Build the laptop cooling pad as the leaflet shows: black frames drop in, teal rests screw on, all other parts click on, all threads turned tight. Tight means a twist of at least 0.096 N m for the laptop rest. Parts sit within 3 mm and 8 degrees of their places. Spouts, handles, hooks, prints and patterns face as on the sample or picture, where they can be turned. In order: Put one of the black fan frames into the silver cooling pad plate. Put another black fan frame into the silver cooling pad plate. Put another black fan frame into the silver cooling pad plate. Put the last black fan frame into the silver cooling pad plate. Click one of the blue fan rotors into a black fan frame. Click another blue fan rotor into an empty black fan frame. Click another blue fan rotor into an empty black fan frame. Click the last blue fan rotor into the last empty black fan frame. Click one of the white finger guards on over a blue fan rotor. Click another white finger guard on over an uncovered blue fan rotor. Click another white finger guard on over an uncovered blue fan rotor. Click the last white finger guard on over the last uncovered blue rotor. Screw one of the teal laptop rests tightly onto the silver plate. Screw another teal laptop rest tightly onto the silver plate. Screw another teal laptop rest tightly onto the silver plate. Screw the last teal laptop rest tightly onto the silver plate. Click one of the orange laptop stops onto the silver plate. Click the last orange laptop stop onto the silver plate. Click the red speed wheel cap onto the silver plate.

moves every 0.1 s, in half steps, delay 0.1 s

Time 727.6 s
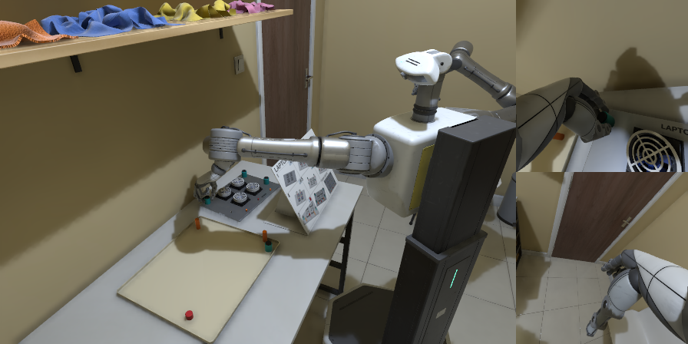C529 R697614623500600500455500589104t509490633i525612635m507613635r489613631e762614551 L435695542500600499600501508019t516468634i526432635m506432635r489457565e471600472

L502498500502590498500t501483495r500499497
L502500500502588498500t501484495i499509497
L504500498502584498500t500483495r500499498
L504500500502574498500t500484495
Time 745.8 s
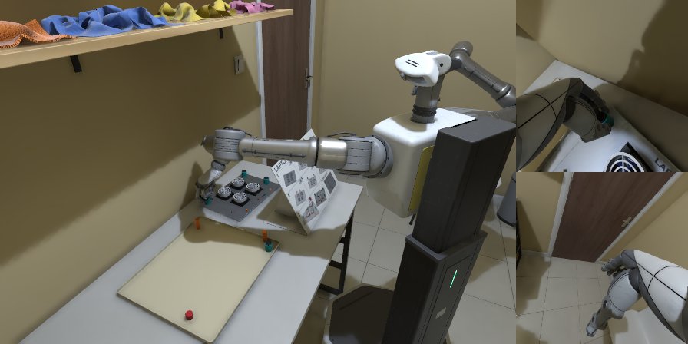C529 R697614623500600500455500589104t509490633i525612635m507613635r489613631e762615551 L435695543500600500584500554019t516467634i526432635m506432634r489457568e472605483

L500498498500596498500t502480493m500509497r500500497
L498498498500598498500t502480493r500499497
L500498498502598500500t502480493r500499497
L500498498502596500500t502479493r500499497
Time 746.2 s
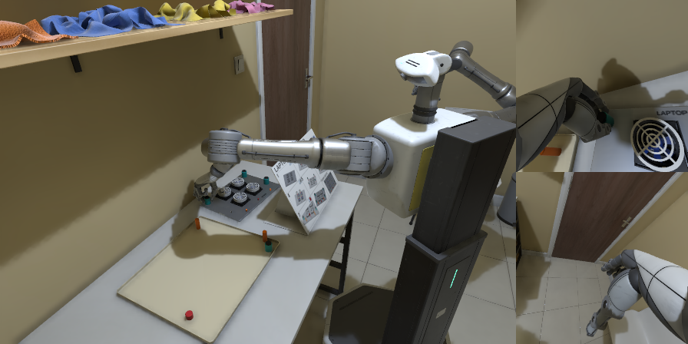C529 R697614623500600500455500589104t509490633i525612635m507613635r489613631e762615551 L435695543500600499599500485018t516467634i525433636m506432634r489456565e471600467

L500498498502584498500t501480493r500499497
L502500500502572498500t501480494i498513496m500506498e502492470
L502500502502566498500t501480494i498514495r500499498
L502498502504552498500t501481494r500498499
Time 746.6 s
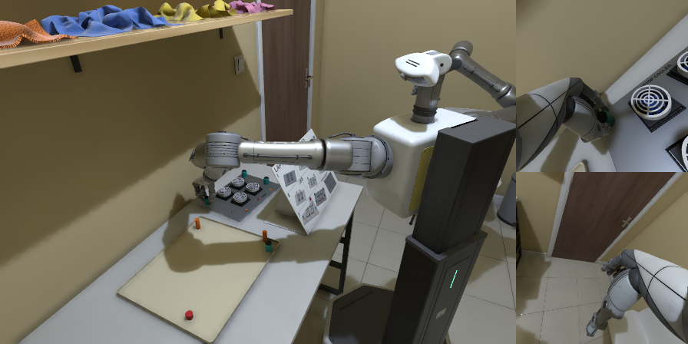C529 R697614623500600500455500589104t509490633i525612635m507613635r489613631e762614551 L435696542500600498573499432018t516466634i525431636m505434634r489455561e471597456

L502498502504536500500t501480494m501505498
L504498504502520500500t501480493
Lt501480493m501502499
Lt501480493
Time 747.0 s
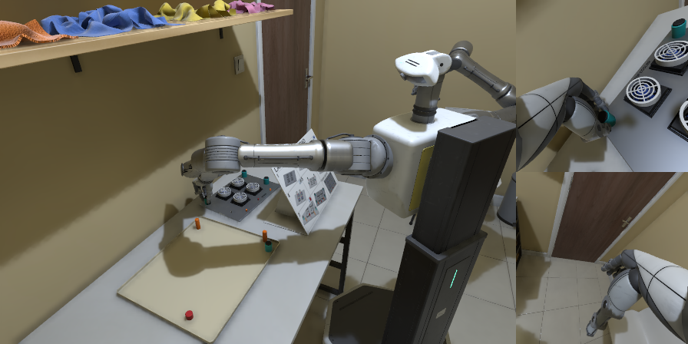C529 R697614623500600500455500589104t509490633i525612635m507613635r489613631e762614551 L434696542500600499557500418017t516467634i525431636m505437634r489453560e471599452

Lt501480493
Lt500485496i499511497
Lt500495499i500504499m500501500
L506496504t500501500i500499500m500499500
hold
L508496504500498500500i500499500m500498500
